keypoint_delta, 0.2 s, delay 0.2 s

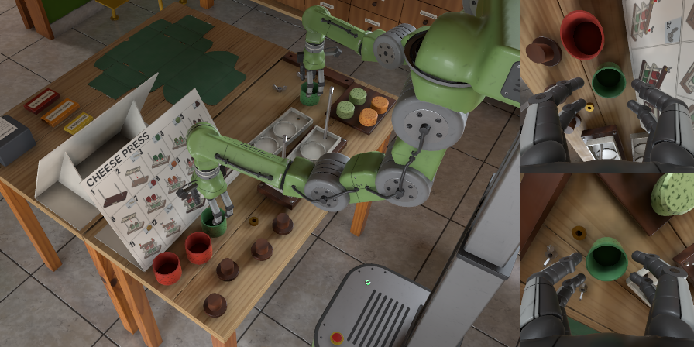R 174 1134 1356, 1 100 0, 16 0 -99, 71, tips 18 -43 147, 18 43 147, -18 43 147, -18 -44 146. L -125 1100 815, 0 100 0, -61 0 79, 67, tips 18 42 146, 18 -41 146, -18 -41 146, -18 41 146. Base. Camera 1203, 0 76 65, 100 0 0

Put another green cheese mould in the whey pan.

R500525500503499477495500527t500510500i500487499m500487499r500513500 L500505499496500501504499496t500502500i500497500m500497500r500503500 B500500500
